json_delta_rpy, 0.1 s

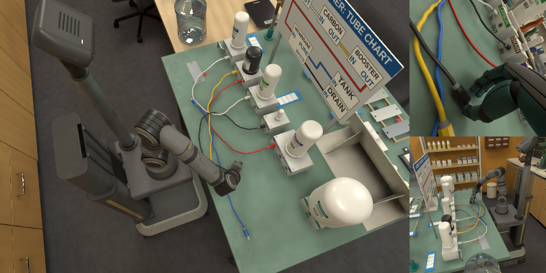R 348 -165 14, 13 -8 -99, 73 68 4, 24, tips 12 21 105, 20 57 105, 6 58 105. Base. Camera 124 -400 1043, 14 39 -91, 94 -34 0

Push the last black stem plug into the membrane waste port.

{"arm": {"position": {"x": -3.9, "y": 4.4, "z": 0.0}}}
